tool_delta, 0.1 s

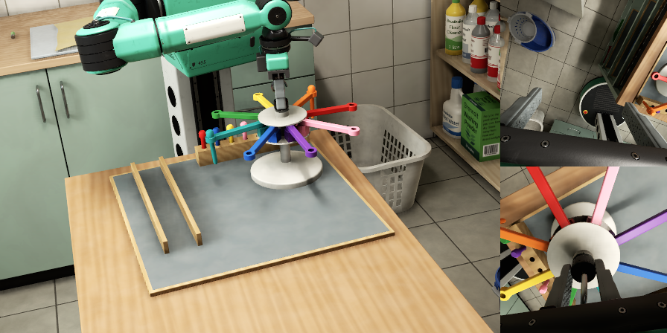R 2 740 1735, 1 100 0, 1 0 -100, 31. L 373 556 1897, 0 100 0, -90 0 -44, 110. Base. Camera 1794, -4 46 89, 100 9 0

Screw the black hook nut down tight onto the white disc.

R499500503500500500490 L500500500500500500500 B500500500
